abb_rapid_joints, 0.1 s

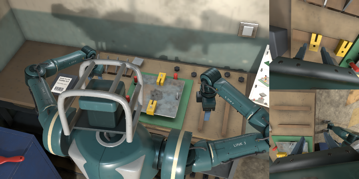R joints 95 67 -83 123 -81 99 133, 365 -267 222, 0 0 -100, -97 -25 0, 64. L joints 95 49 -111 79 -84 74 28, 530 336 83, 0 1 -100, 0 -100 -1, 48. Torso joints 489. Base. Camera -429 -300 1280, 60 26 -76, 30 -95 -9
T_ROB_R: MoveAbsJ [95.3,66.6,-82.6,123.2,-81.1,99.0,132.8], vmax, fine, tool0;
T_ROB_R: g_MoveTo 64.4;
T_ROB_L: MoveAbsJ [94.6,49.3,-111.1,78.7,-83.6,73.7,27.9], vmax, fine, tool0;
T_ROB_L: g_MoveTo 47.9;
Set_torso [488.9];
Set_base [0.0,0.0,0.0];

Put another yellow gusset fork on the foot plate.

T_ROB_L: MoveAbsJ [94.5,49.3,-111.0,78.6,-83.6,73.6,27.9], vmax, fine, tool0;
